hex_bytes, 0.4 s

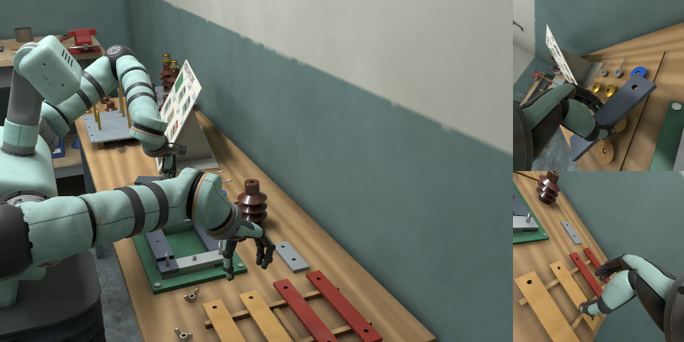R -27 543 820, 0 100 0, 80 0 60, 54, tips 12 6 105, 18 72 105, 4 72 106. L -237 589 1306, 0 100 3, -8 3 -100, 34, tips 14 -15 104, 18 -61 105, 4 -62 105. Base. Camera 1493, -1 40 92, 100 2 0

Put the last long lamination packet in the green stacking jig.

8008008008008008005418008008008008008008008008009C1A367EB7FE813B8DC4C800800800800800800800800800800800800
